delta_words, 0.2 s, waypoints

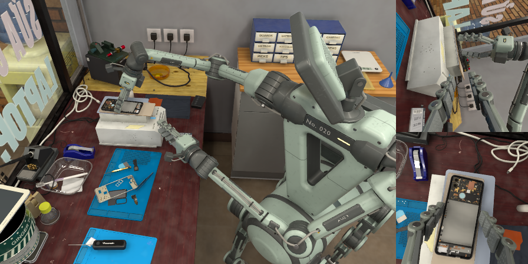R -296 753 980, -40 91 7, 17 0 99, 69. L -127 772 853, -64 0 77, 0 -100 0, 27. Camera 910, 0 68 73, 100 0 0

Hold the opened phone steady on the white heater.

R right 2 up 4 near 1 close 10 L up 1
